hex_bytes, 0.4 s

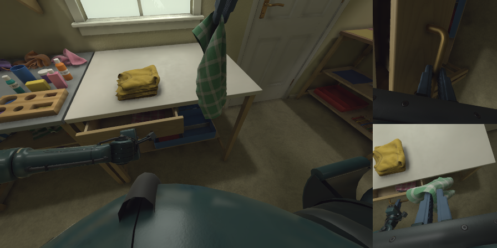R 80 81 406, -11 87 49, 97 -1 23, 9. L -216 508 354, -15 72 68, 17 69 -70, 12. Base. Head -14 48. Camera 1224, 0 75 66, 100 0 0

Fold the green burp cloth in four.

800800800800800800F177FF675985800800800FEE800800800800800
